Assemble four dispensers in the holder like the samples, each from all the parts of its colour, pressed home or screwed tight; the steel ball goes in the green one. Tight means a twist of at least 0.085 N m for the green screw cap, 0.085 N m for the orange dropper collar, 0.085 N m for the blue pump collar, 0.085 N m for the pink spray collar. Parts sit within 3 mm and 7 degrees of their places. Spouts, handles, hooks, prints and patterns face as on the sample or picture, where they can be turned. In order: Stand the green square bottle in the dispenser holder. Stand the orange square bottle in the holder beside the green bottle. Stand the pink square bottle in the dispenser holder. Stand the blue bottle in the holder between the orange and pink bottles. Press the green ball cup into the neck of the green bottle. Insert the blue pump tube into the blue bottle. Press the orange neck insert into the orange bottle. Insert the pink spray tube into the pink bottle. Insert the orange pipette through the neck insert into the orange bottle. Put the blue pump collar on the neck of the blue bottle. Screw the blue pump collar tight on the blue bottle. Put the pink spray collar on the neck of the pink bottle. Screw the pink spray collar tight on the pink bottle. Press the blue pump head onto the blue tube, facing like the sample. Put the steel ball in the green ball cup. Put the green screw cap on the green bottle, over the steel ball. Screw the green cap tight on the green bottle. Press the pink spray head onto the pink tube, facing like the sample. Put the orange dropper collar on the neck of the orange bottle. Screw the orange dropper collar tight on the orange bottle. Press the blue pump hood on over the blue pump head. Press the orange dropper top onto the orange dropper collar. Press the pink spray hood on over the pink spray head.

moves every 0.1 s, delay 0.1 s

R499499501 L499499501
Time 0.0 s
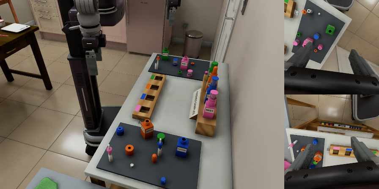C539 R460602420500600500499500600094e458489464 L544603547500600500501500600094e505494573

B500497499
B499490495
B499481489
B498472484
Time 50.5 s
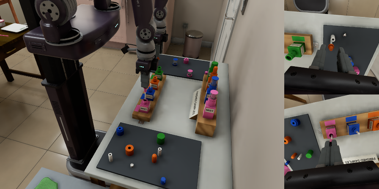C539 R507625421500600500530500595004e486501422 L526639514500600499542501591031e520512515

R498522500 L499507500
R499520500
R499518500 L498499500
R499515500
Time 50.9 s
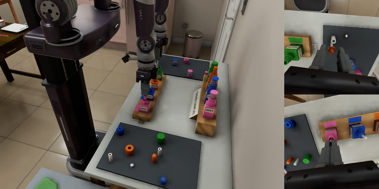C539 R507635421500600500530500595004e492509421 L526643514500600500542500591031e521516514

R499513500
R499511500
R499510500
R499513500
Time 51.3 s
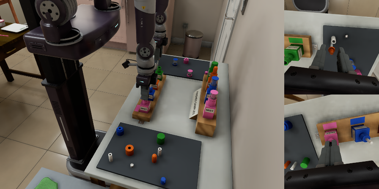C539 R507640421500600500530500595004e494514421 L526643514500600500542500591031e521516514

R500513499
hold
R501500499500500500500
hold
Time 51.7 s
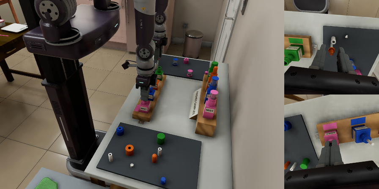C539 R507641421500600500530500595005e495515421 L526643514500600500542500591031e521516514

hold
hold
hold
R500498499
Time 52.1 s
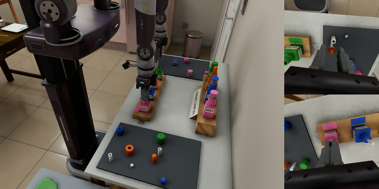C539 R507641421500600500530500595004e495515421 L526643514500600500542500591031e521516514

R500496499
R500496500
R500496500
hold
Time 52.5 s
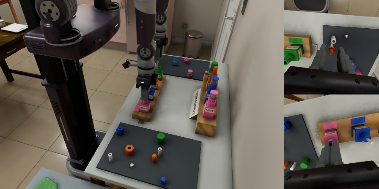C539 R507640420500600500530500595004e494514421 L526643514500600500542500591031e521516514

L499500500
hold
hold
R500502500
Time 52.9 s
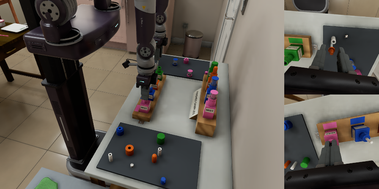C539 R507640421500600500530500595004e494514421 L526643514500600500542500591031e521516514

R500505500
R500504499
hold
hold
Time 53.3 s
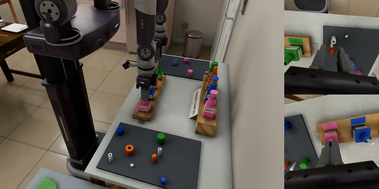C539 R507641421500600500530500595004e495515421 L526643514500600500542500591031e521516514

R500501499500500499540 L499499499500500500476
R500501499500500499540
R500501500500500499539
hold
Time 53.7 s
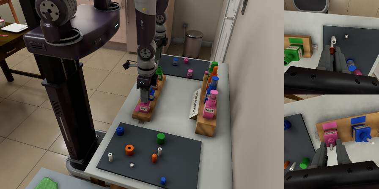C539 R507642420500600500530500595041e495515421 L526643514500600500542500591008e521516514

R498499500
L498499501500500500497
R498495500 L499499500500500500505
R499489500
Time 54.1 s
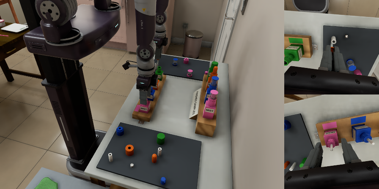C539 R507642420501600500530500595049e495515421 L526643514500600500542501591008e521516514

R498481499500499500500
R497472497500497500500
R489477488500488500500 L498495500
R478493475500473500500 L498488500
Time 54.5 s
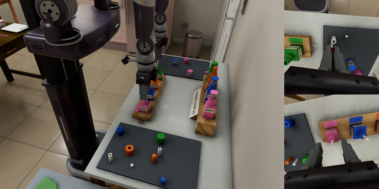C539 R507633420501600500528500596049e491508421 L526643514500600500542501591008e521516514

R470509465500463500500 L499481500
R468521462501460500500 L499476500
R469527463501459500500 L499472495e496474496
R472528464500461500500 L499469488e498470490
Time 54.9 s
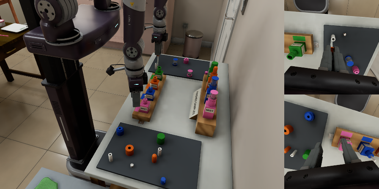C539 R495636407501600501479499598049e489509407 L526636514500600500542500591008e518509514

R474525470499467500500 L496470477
R481519478499476500500 L494476463
R487513484499483500500 L493480452
R492508489499489500500 L493483445
